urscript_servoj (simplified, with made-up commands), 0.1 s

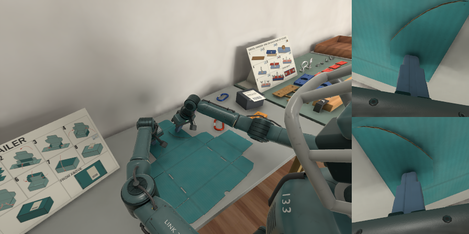R joints 71 5 -44 46 45 -78 28, 698 -73 23, 40 21 -89, -4 98 21, 0. L joints 87 11 -89 46 -96 61 -145, 700 74 23, 41 -21 -89, 6 98 -21, 0. Torso joints 254. Base. Camera 81 313 633, 69 -43 -59, -59 -80 -10
right: servoj([1.2450, 0.0818, -0.7749, 0.8093, 0.7801, -1.3619, 0.4860])
right: rq_move(255)
left: servoj([1.5250, 0.1994, -1.5555, 0.7985, -1.6696, 1.0720, -2.5389])
left: rq_move(255)
set_torso([0.254])
set_base([0.000, 0.000, 0.0000])

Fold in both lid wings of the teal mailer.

right: servoj([1.2588, 0.0925, -0.7660, 0.8203, 0.7875, -1.3871, 0.4823])
left: servoj([1.5414, 0.2148, -1.5478, 0.8138, -1.6588, 1.0929, -2.5440])
set_base([0.000, 0.000, 0.0001])
